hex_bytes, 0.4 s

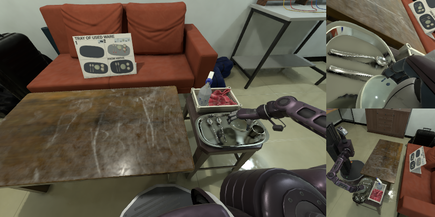R 367 512 338, 0 100 0, -88 0 48, 73, tips 13 -7 104, 17 77 105, 3 80 105, -11 82 102, -24 77 91. Base. Head -24 49. Camera 571, 0 75 66, 100 0 0

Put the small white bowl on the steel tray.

803805893800800800471800800800800800800800800800800800800800800800800800800800800
